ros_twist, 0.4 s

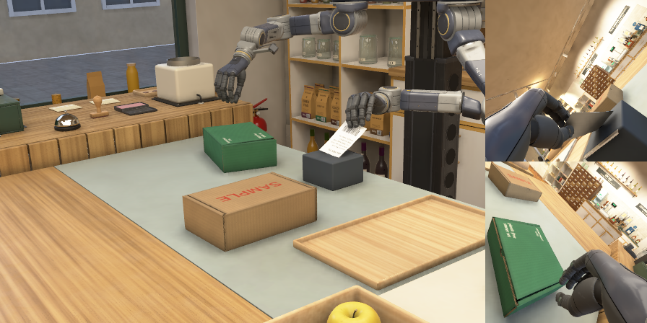R 533 -310 959, 20 5 -98, 94 26 21, 12, tips 15 33 124, 21 60 125, 4 61 125, -12 61 122, -27 63 109. L 516 172 937, 75 37 -56, -62 6 -79, 0, tips 15 -43 124, 21 -55 125, 4 -54 125, -13 -51 122, -27 -53 110. Base. Camera 1794 1227 1338, -62 -74 -28, -76 65 -5

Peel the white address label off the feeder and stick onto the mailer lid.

right_twist: {linear: {x: 0.001, y: 0.000, z: 0.000}, angular: {x: 0.00, y: 0.00, z: 0.00}}
right_gripper: {position: 0.012}
right_thumb: {thumb_x: 0.000, thumb_y: 0.000, thumb_z: 0.000}
right_index: {index_x: 0.000, index_y: 0.000, index_z: 0.000}
right_middle: {middle_x: 0.000, middle_y: 0.000, middle_z: 0.000}
right_ring: {ring_x: 0.000, ring_y: 0.000, ring_z: 0.000}
right_little: {little_x: 0.000, little_y: 0.000, little_z: 0.000}
left_twist: {linear: {x: 0.014, y: -0.046, z: 0.082}, angular: {x: 0.00, y: -0.01, z: -0.04}}
left_gripper: {position: 0.000}
left_thumb: {thumb_x: 0.000, thumb_y: 0.000, thumb_z: 0.000}
left_index: {index_x: 0.000, index_y: 0.000, index_z: 0.000}
left_middle: {middle_x: 0.000, middle_y: 0.000, middle_z: 0.000}
left_ring: {ring_x: 0.000, ring_y: 0.000, ring_z: 0.000}
left_little: {little_x: 0.000, little_y: 0.000, little_z: 0.000}
cmd_vel: {linear: {x: 0.000, y: 0.000}, angular: {z: 0.000}}
